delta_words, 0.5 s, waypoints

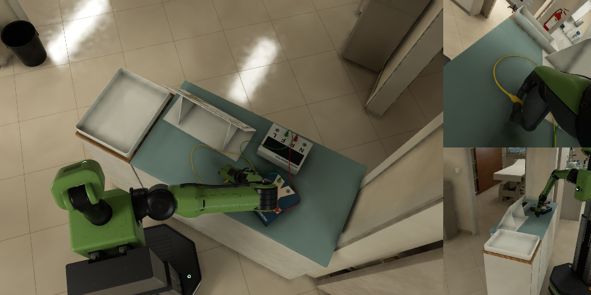R 87 1684 556, 7 99 10, -82 -1 58, 1, tips 18 34 106, 18 57 108, 6 44 63, -10 43 56. Base. Camera 2526, 3 92 39, 100 -3 0

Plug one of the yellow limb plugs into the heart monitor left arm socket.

R right 25 down 3 away 32 tipaway 16 ccw 11 tipright 9 close 1t501505497i501494497m500500500r500499500 B500500500
